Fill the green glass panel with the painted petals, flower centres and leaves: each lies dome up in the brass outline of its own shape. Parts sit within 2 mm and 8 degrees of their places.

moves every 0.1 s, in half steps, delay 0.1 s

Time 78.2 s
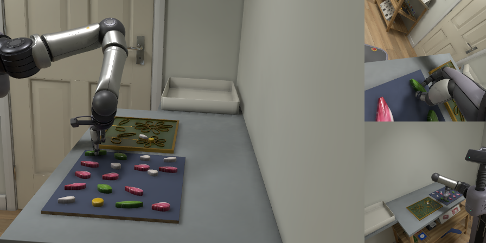C518 R442623560500600500469500595005t513527604i514553605m505536559r492534553e446538599

R507472579500480500500m500500497r500500498
R510480606500472500500
R513488632500466500500m500500498r500500498
R515494649500462500500m500500498r500500498
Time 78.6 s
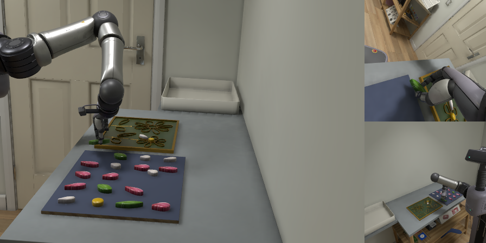C518 R443617572500600500459500591005t513527604i514553605m505537556r492534551e437533610

R516498657500460500500
R516500659502458500500m500501498r500501498
R516498659502458500500
R516498659502458500500
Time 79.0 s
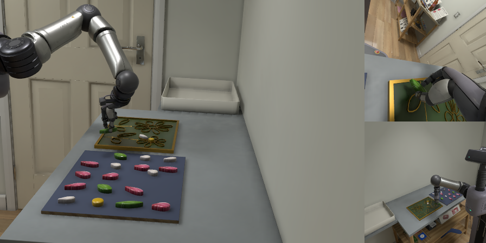C518 R446617598500600499438501579005t513527604i513553605m505537554r492534548e421530624

R516498659502458498500
R514500659502458500500t502511497r500501499
R513504648502462500500
R513508634502466500500
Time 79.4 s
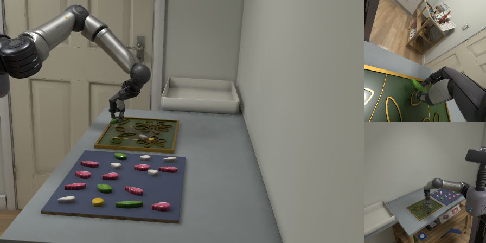C518 R449617626500600499420500560005t513527604i513553605m505537553r492535547e411532631

R512516606502472498500
R509520578502480498500
R505522545502488498500
R502522520
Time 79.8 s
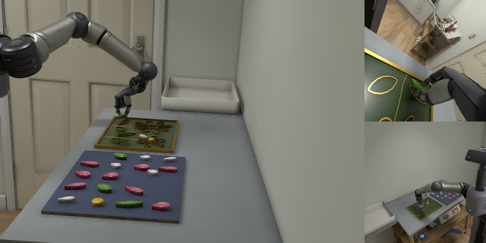C518 R451619647500600499410500544005t513527604i513553605m505537553r492536547e411538633

R501518506
R500512500
R498506500
hold
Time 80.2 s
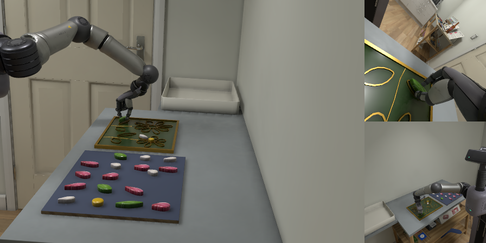C518 R452623649500600500409500542005t513527604i513553605m505537553r492536547e412541633

hold
hold
R498500500500494500500
R498500500500488500500
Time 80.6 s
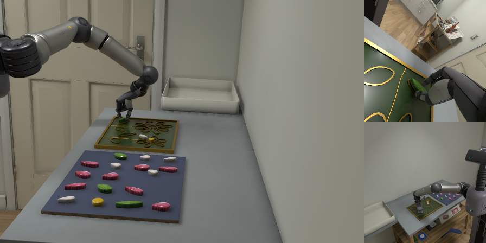C518 R452623650500600500409500542005t513527604i513553605m505537553r492536547e412541633

R498504500500488500500
R498504500
R498504500
R498502500t501509497i501492498
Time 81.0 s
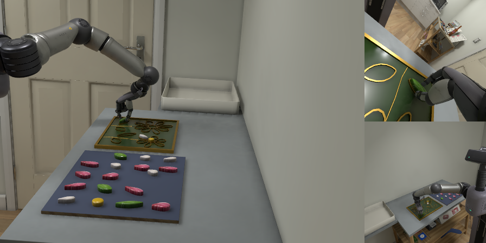C518 R452624650500600500407500537005t514527604i513553605m505537553r492536547e413542634

Rt500503499i500497499
Rt500499500i500501500
Rt500498500i500502500
Rt500497500i500503500
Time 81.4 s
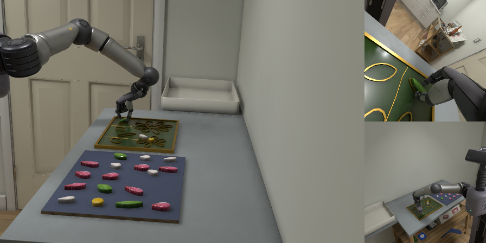C518 R452625650500600500407500537008t513526605i513554605m505537553r492536547e413543634

hold
Rt500498500i500501500
Rt500498500m500499504r500499504
R498496500m500500505r500499505
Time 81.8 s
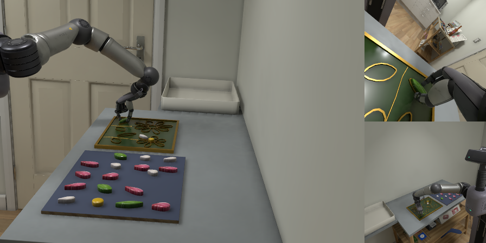C518 R452625650500600500407500537011t513523604i513557605m505537553r492536547e413543634

R498484500t499498500m500501506r500500506
R498470498m500500505r500499505
R497462488500504500500i499500500m500499504
R499464474500510500500t500496500i499505500m500499503r500499502
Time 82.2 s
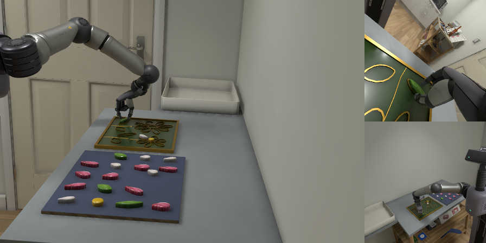C518 R452622650500600500407500537013t513522604i513557605m505537560r492534554e413541633

R502468448500520500500t500495500
R505476420500532500500r500500501
R507484388500544500500i500502500
R507492366500552500500
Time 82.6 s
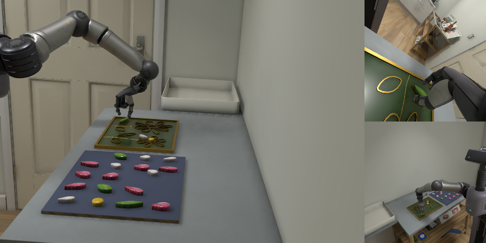C518 R453617640500600500413500549019t512517604i512561605m505536562r492534555e412536632

R509496352498558500500
R509498346498560500500
R509498346498560500500
R510498344500560500500
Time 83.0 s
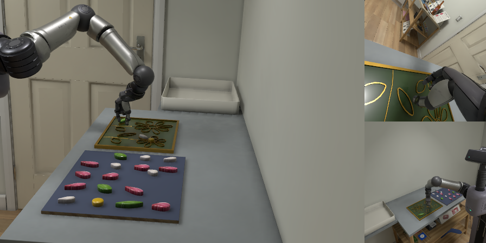C518 R455616614500600500435500576020t512517604i513562605m505536562r492534555e418530627

R510498344500562500500e577504438
R510498344500562500500
R510498344498562502500
R509498346498560500500
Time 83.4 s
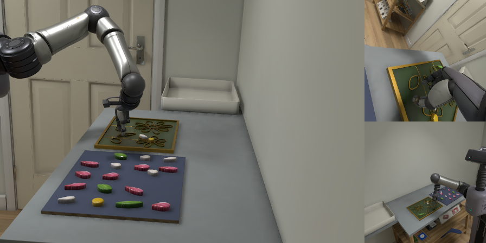C518 R457616587500600501468499595020t512517604i513562605m505536562r492534555e431530616

R509498346498560500500
R509500346498560500500
R508504356498556500500
R507508370500552500500
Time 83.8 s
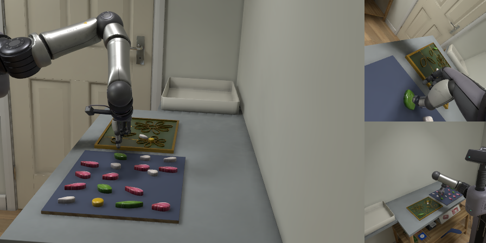C518 R459616560500600500505500600020t512517604i513562605m505536562r492534555e445533599

R506514396500542500500
R505516424500530500500
R503516456498518500500
R500512480
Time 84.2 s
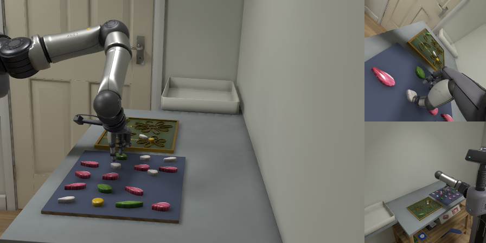C518 R460619542500600501528499596020t512517604i513562605m505536562r492534555e451538582

R499506494
hold
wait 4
R500498504
hold
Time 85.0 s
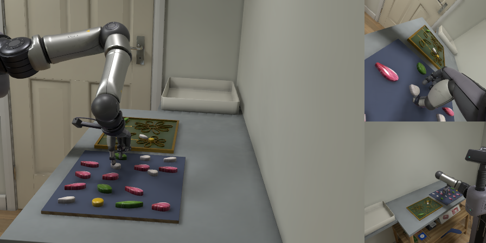C518 R460620540500600500530500595020t512517604i513562605m505536562r492534555e452539580

hold
R498500502
hold
hold
R498506502t500503500i500498500
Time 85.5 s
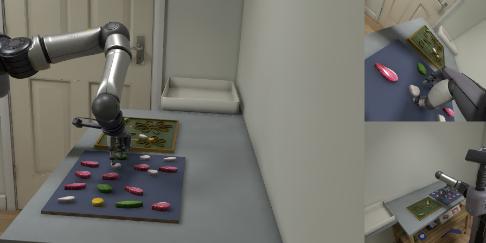C518 R460620540500600500530500595020t512517604i513562605m505536562r492534555e452539580

R498514502t501508499i501493499m500500499r500500499
R498518500t500503500i500498500m500500501r500499500
R498518500t500499500m500500501r500500501
R498514500r500500501
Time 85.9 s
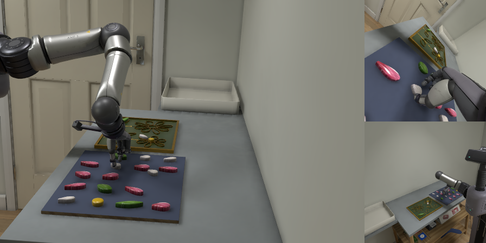C518 R460623540500600500530500595014t513521604i513558605m505536562r492533555e452540579

Rt500503500i500497500
Ri500496500
R500500502t500505500i500495500
Rt500504500i500496500
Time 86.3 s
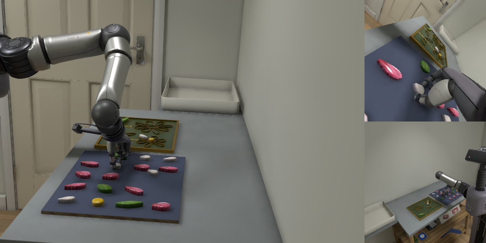C518 R460624540500600500530500595011t513523604i513557605m505536563r492534556e452541578

Rt499500500i500499500
Rt500504499i500496499m500500499r500500499
Rt500509497i501492497m500500497r500500497
Rt501511497i501490497
R498496502m500500497
R498482502i502490497m500500497r500500498
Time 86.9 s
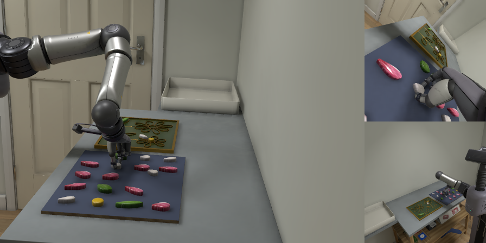C518 R460625540500600500530500595009t513524604i513555605m505536560r492534554e452541578

R499468506t501508498i501491498r500500498
R508462521500496500500t501505499i501495499m500500497r500500498
R516464540500490500500t500504499i500496499r500500498
R531472564500482500500m500501498r500501498
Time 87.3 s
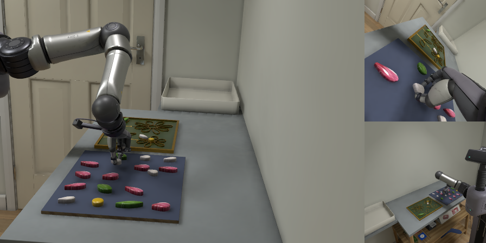C518 R461621541500600500530500595009t513524604i513555605m506536557r492534551e452539581

R540480587500476500500t500504499
R552488609500470500500
R556494623500466500500
R560496630500464500500
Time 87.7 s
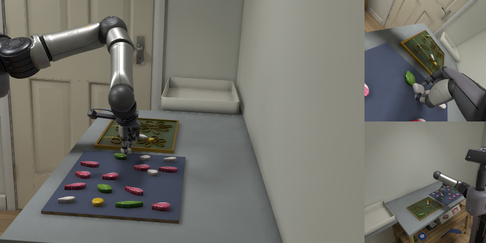C518 R467617555500600500517500599010t513524604i513555605m506537555r492535550e448536592

R561498632500462500500
R561498632502462498500
R560500630502464498500t501506499i501495499m500500501
R557504621502466498500t501507499i501494499
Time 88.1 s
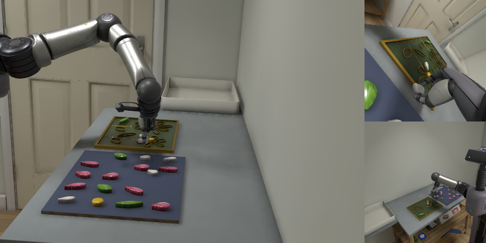C518 R479617578500600500494500600010t513524604i513555605m506537555r492535549e443535603

R550510608500470500500t501508498i501492498m500500499r500501499
R540514587500476500500t501509498i502491498m500500498r500501498
R529520566500482498500t501509497i502490497
R516522538t501510497i502489497m500500498
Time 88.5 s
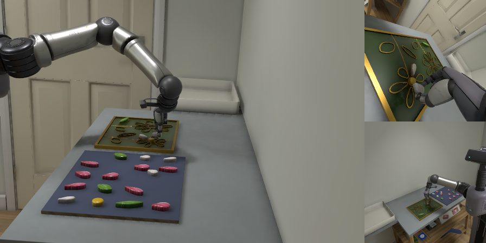C518 R488618597499600500475500597009t513525604i513555605m506537555r492535549e442539608

R506522519502494498500
R502518504t500507498i500492498r500501499
R500512500t501504499i500495499m500500501r499500500
R498506500m500500502r500500501
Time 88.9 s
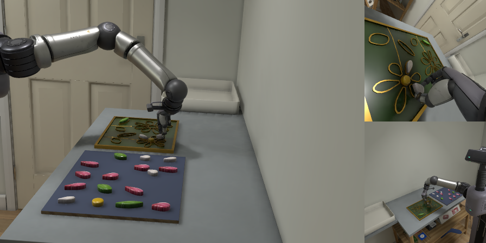C518 R490622602500600500470500596009t513525604i513555605m506537553r492536547e442542608

Rr500499502
Rt500505499m500500502
hold
hold
